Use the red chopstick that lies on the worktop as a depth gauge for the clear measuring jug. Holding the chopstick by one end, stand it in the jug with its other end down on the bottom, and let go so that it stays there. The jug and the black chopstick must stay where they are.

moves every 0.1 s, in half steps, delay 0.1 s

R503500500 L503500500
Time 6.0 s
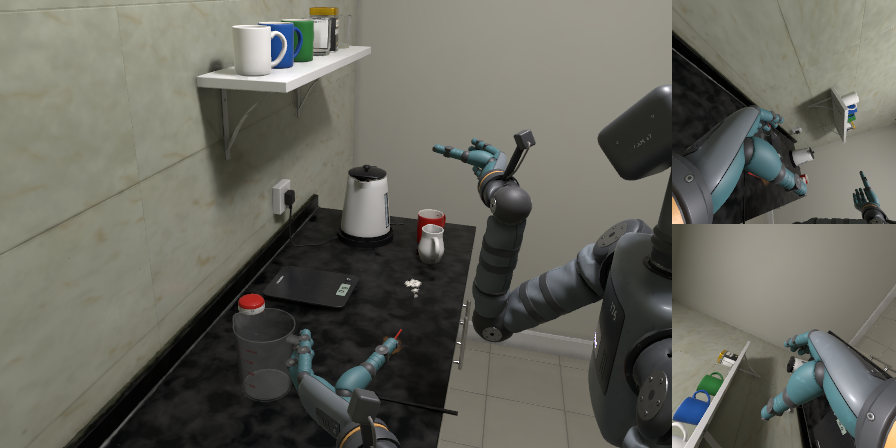C523 R559571515436484575574511566096t515488623i521606624m504606625r487607622l472604602e576642475 L504606404530483594593484467096t515512623i521394624m504394625r487393622l472396602e564656346

Rm500498500
Ri498500500m500481499r500489501l500498501
Ri496500500m500456485r500458494l502476507 L501498499
Ri495500500m502446462r502437467l506446496
Rm502461457r503451448l507440468
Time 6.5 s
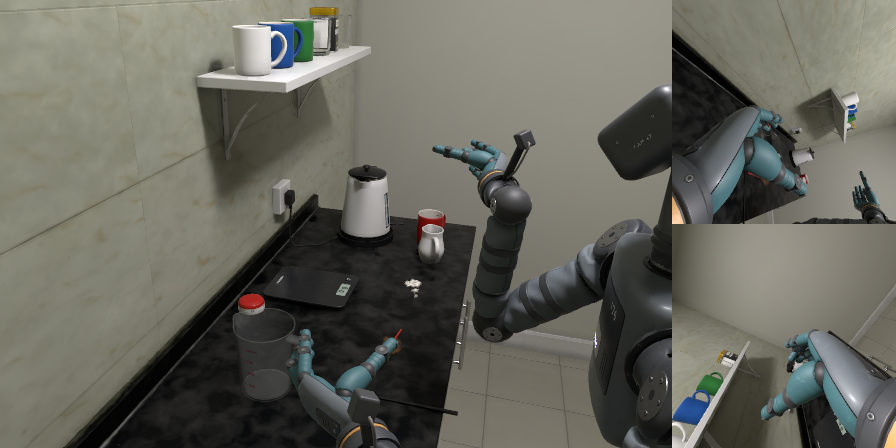C523 R559571515436484575574511566085t515488623i518605624m504570616r487575619l473587608e576642475 L504606404530483594593484467096t515512623i521394624m504394625r487393622l472396602e564656346

Ri498500500m502484471r502479458l505464455
Rl501490466
Rm500499494l500501485
Ri500499500m500500495r500501495
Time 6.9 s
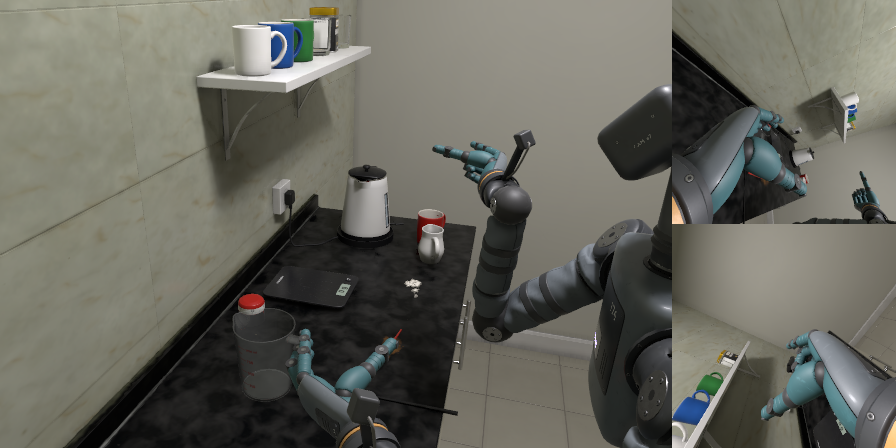C523 R559571515436484575574510566072t515488623i515605624m506544579r490539570l479538564e576642475 L504606404530483594593484467096t515512623i521394624m504394625r487393622l472396602e564656346

R497500500501498496500t500506501i500494501l500501497
R486500503503494489500t500511501i500489501
R474502505506488480500t500512501i500486498
R467506507507484473500t500511499i500486492l501500500
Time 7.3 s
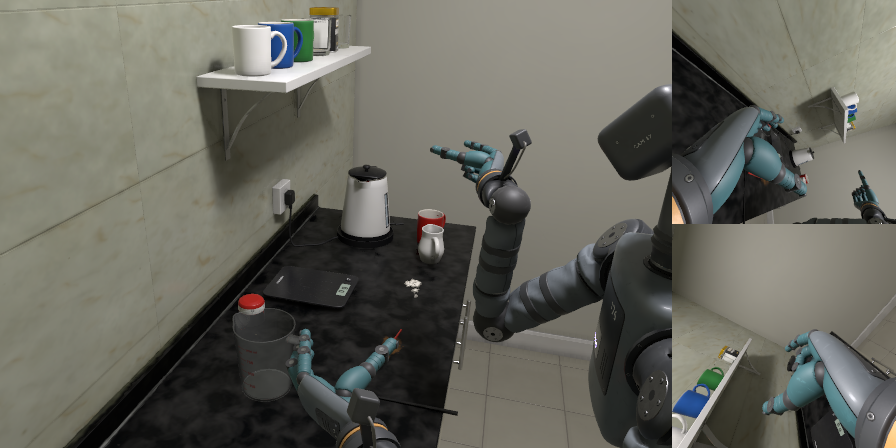C523 R557571516432487572572505569058t515496624i515596625m506544574r490540566l478539560e576642476 L504606404530483594593484467096t515512623i521394624m504394625r487393622l472396602e564656346

R466512505509484469500t500511493i500487484
R465514504507484468500t500513485i501489486
R466518503507482468500t500510485i501490492e522504520
R466520503507482468500t501508489i501490497e527506521
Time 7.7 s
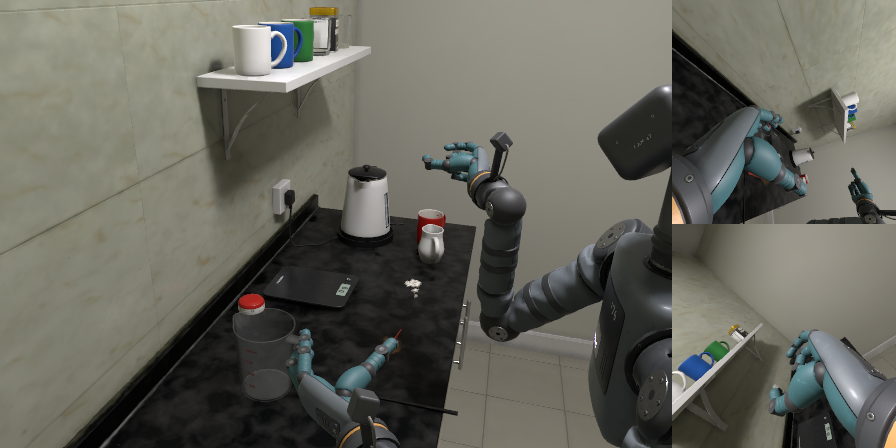C523 R548575517422500563562485577032t516513614i516577609m506544574r490540566l479539560e580644478 L504606404530483594593484467096t515512623i521394624m504394625r487393622l472396602e564656346

R469524500507482468500t501511495i501489499e524506516
R470530498506482469500i501495500e524508513
R473534496505484468500t501507500i500501500e523508512
R473536493505484468500t500502499i501496498m500500499r500500499l500500499e524506510
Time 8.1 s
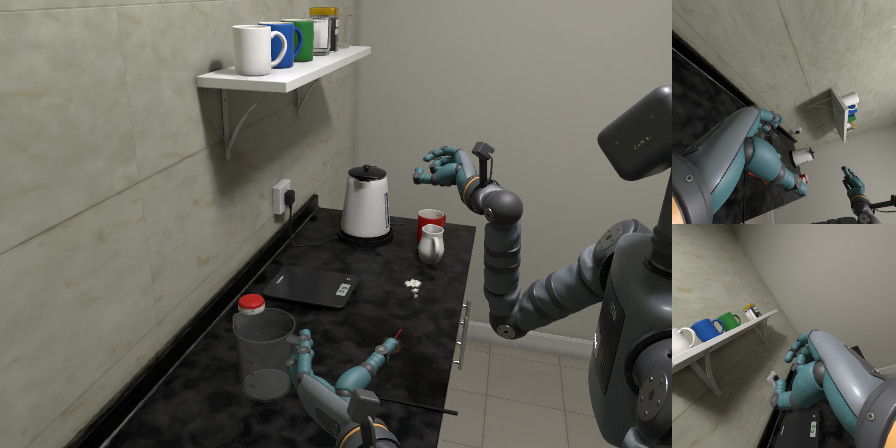C523 R539583516416521551542465584016t517525606i517568608m506544574r490540566l479539560e587646483 L504606404530483594593484467096t515512623i521394624m504394625r487393622l472396602e564656346

R475540491505482468500t500496500i500497500m501500500r500500501l500499500e525508509
R476546490503482469500t500501500m500500501r500500501l500499500e525508509
R479548487503482469500t501503500m500500501l500500501
R480550486502480467500
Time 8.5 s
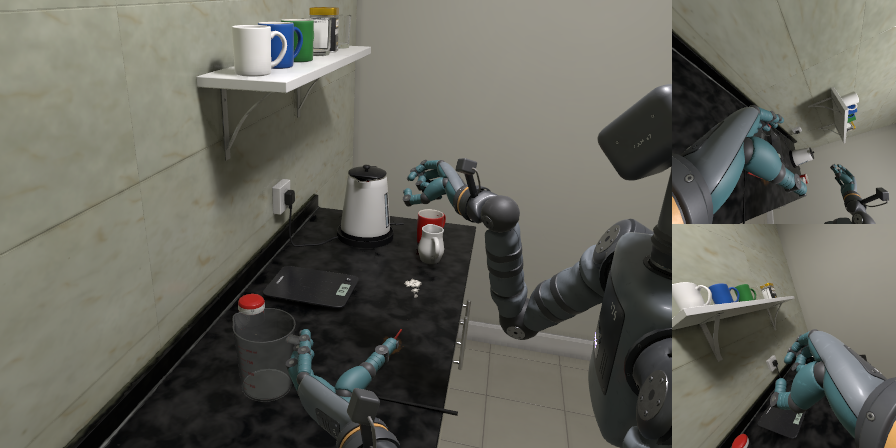C523 R534592514417537542524456587014t517525606i518565608m506543574r490540567l479538560e591647484 L504606404530483594593484467096t515512623i521394624m504394625r487393622l472396602e564656346

R483552486502482467500t500503499i500496499m500500499r500500499l500501499
R482554484502482467500t500507497i501491496m500500497r500500497l501500497
R483556483500480469500t500501500i500501500m499500500r500500499l501500500
R486558483500480469500t500499501m500500501r500500501l500500501e527502510
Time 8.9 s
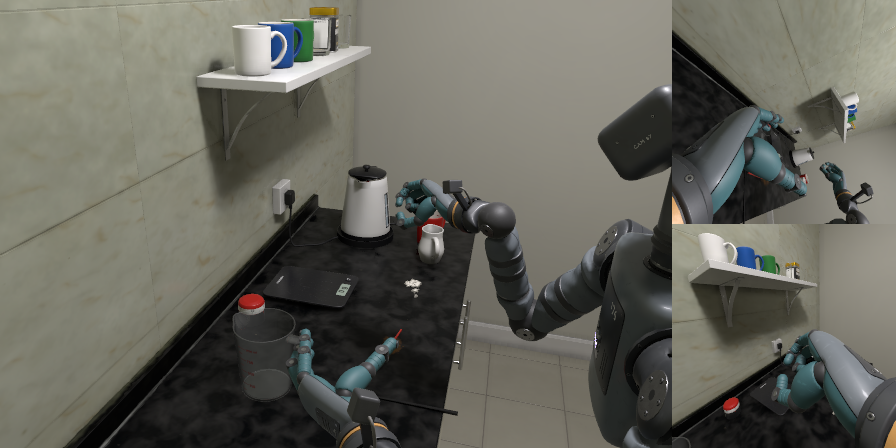C523 R530605511424557531499452588005t517531605i518559606m506543572r490540565l479539558e597649485 L504606404530483594593484467096t515512623i521394624m504394625r487393622l472396602e564656346

R486558483503480469500
R486558483502480470500
R487560484502480470500
R489560483502478470500
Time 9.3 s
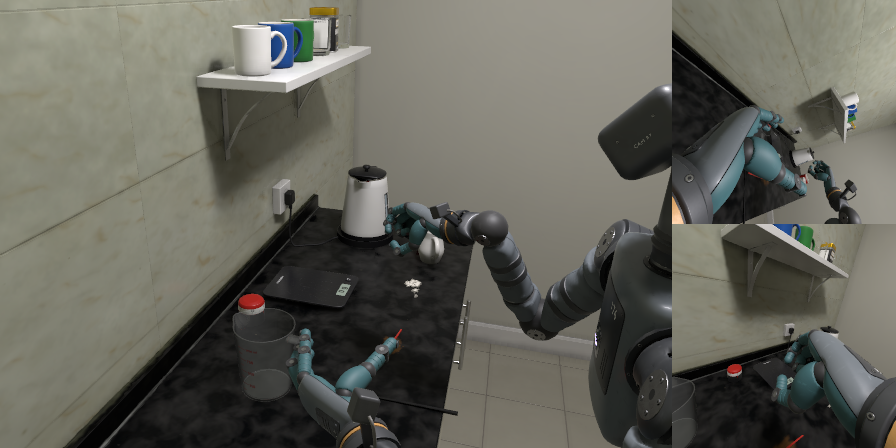C523 R526621506437576519472455585010t517529606i518565607m506543574r490540566l478539560e603649487 L504606404530483594593484467096t515512623i521394624m504394625r487393622l472396602e564656346

R489560483500478469500
R489560483500478469500
R489562483502478470500
R490562484500478472500
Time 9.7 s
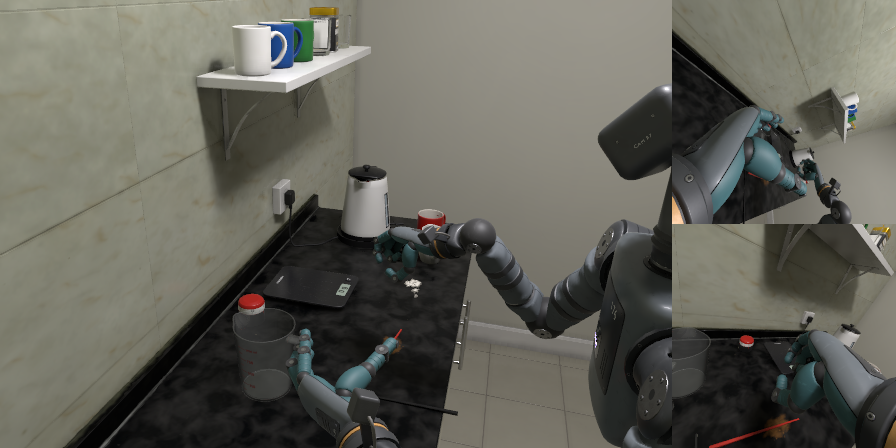C523 R524634503452587511451463579010t517529606i518565607m506543574r490540566l478539560e605649488 L504606404530483594593484467096t515512623i521394624m504394625r487393622l472396602e564656346

R490562484500476472500
R490564484500476472500e504492513
R490566484499476473500
R492566483499476473500
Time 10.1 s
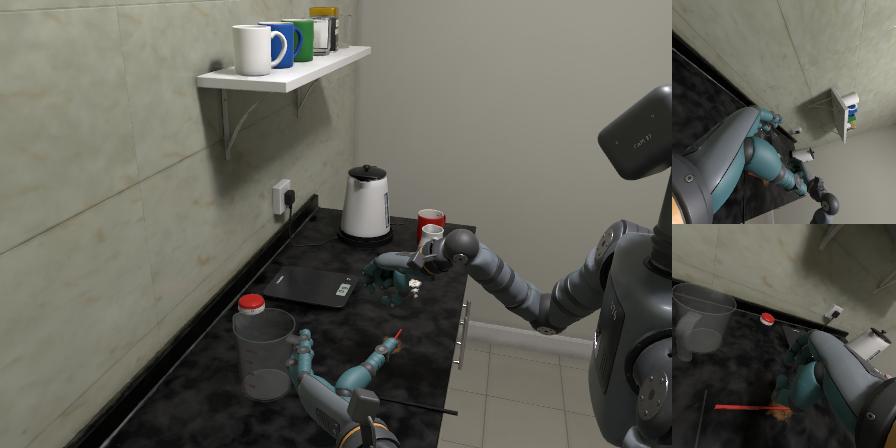C523 R522649499471596504430476568010t517529606i518565607m506543574r490540566l478539560e607648490 L504606404530483594593484467096t515512623i521394624m504394625r487393622l472396602e564656346

R493566482500476475500
R493568482500474475500
R496564482500476477500
R499554484500480480500
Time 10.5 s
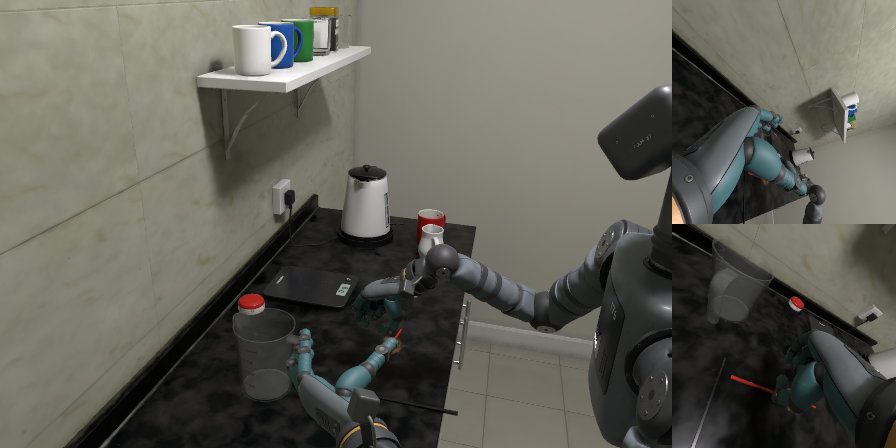C523 R521666495493600500414494551010t517529606i518565607m506543574r490540566l478539560e606647491 L504606404530483594593484467096t515512623i521394624m504394625r487393622l472396602e564656346

R500538489500486486500
R501516493499492493500
R503502497
hold
